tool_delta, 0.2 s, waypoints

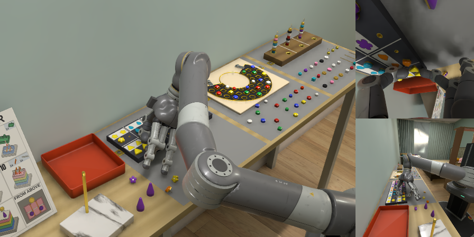R -53 912 1097, -46 86 -22, 29 -8 -95, 24, tips 0 -26 158, 30 112 166, 0 22 161, -30 113 166. Base. Camera 939, 3 59 81, 100 -5 0

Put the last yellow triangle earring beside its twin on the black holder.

R496501494500500500502t500499501i500501500m500500500r500500500 B500500500
